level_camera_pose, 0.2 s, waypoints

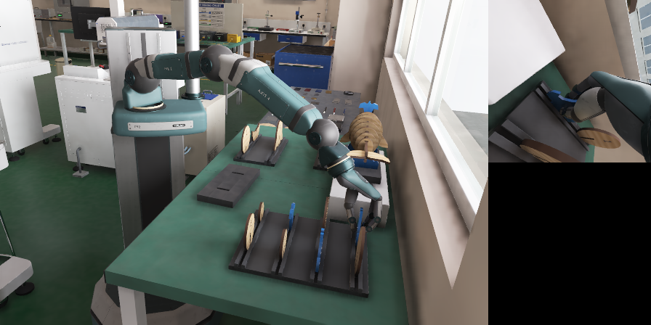R 289 494 775, -9 95 -31, 96 0 -27, 3, tips 15 37 124, 21 55 125, 4 55 125. Base. Camera 541, 1 40 92, 100 -3 0
R572624444491595469596500473003t500500500i500500500m500500500 B500500500

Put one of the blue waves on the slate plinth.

R572620444491595469596500473000t500505498i500497499m500497499
